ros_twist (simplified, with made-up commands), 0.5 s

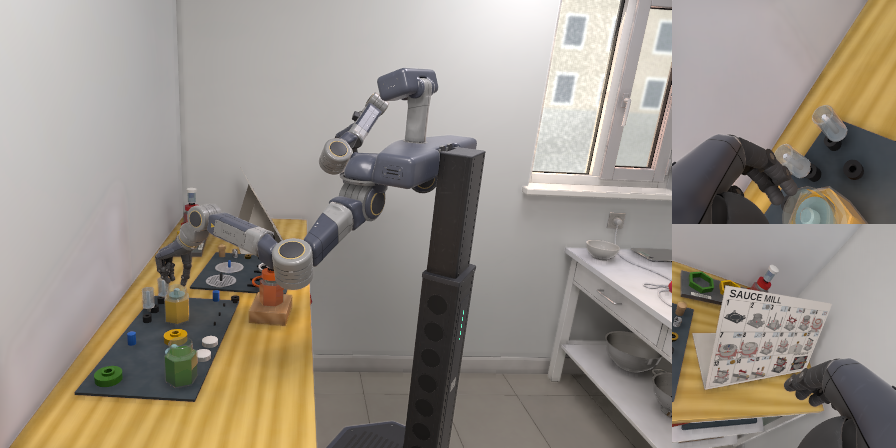R 416 -264 402, 0 0 -100, 100 0 0, 96, tips 15 -12 123, 21 106 124, 4 106 125, -13 107 122, -28 104 102. L 515 472 135, 0 1 -100, -99 -11 0, 31, tips 15 -24 124, 24 -70 126, 6 -70 126, -10 -40 66, -21 -39 59. Base. Camera -525 1395 739, 48 -83 -30, -86 -51 6

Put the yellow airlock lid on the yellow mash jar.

right_twist: {linear: {x: 0.000, y: 0.000, z: 0.000}, angular: {x: 0.00, y: 0.00, z: 0.00}}
right_gripper: {position: 0.096}
right_thumb: {thumb_x: 0.000, thumb_y: 0.000, thumb_z: 0.000}
right_index: {index_x: 0.000, index_y: 0.000, index_z: 0.000}
right_middle: {middle_x: 0.000, middle_y: 0.000, middle_z: 0.000}
right_ring: {ring_x: 0.000, ring_y: 0.000, ring_z: 0.000}
right_little: {little_x: 0.000, little_y: 0.000, little_z: 0.000}
left_twist: {linear: {x: -0.057, y: 0.060, z: -0.015}, angular: {x: 0.00, y: 0.00, z: 0.41}}
left_gripper: {position: 0.068}
left_thumb: {thumb_x: 0.000, thumb_y: 0.020, thumb_z: 0.000}
left_index: {index_x: 0.000, index_y: -0.021, index_z: 0.000}
left_middle: {middle_x: 0.000, middle_y: -0.021, middle_z: 0.000}
left_ring: {ring_x: 0.000, ring_y: 0.000, ring_z: 0.000}
left_little: {little_x: 0.000, little_y: 0.001, little_z: 0.002}
cmd_vel: {linear: {x: 0.000, y: 0.000}, angular: {z: 0.000}}
